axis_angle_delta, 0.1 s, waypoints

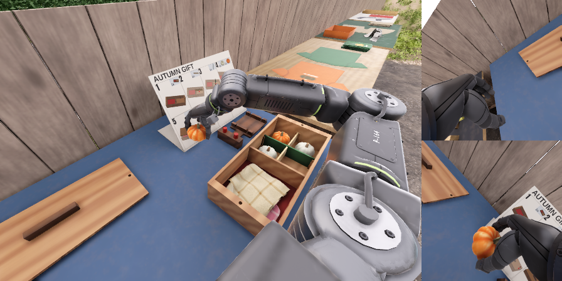R 469 -301 141, 3 1 -100, 96 28 4, 61, tips 13 4 105, 20 78 105, 5 77 105, -8 36 47, -18 35 43. L 282 458 192, 0 0 -100, -92 -40 0, 44, tips 13 -11 105, 17 -67 105, 3 -68 105, -11 -68 102, -24 -70 92. Base. Head -40 43. Camera 115 -54 504, 56 -47 -68, -64 -76 0

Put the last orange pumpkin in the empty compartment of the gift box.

right position: -2.5 -5.3 0.3; rotation: 0.00 0.01 1.00 7.5; gripper: 4.7; thumb: 0.0 1.4 0.0; index: -0.1 -0.7 0.1; middle: 0.0 -0.5 0.0; ring: 0.0 0.0 0.0; little: 0.0 0.0 0.0
left position: 0.0 0.0 0.0; gripper: 4.5; thumb: 0.0 0.0 0.0; index: 0.0 0.0 0.0; middle: 0.0 0.0 0.0; ring: 0.0 0.0 0.0; little: 0.0 0.0 0.0
base: 0.0 0.0 0.0
head: 0.4 0.1
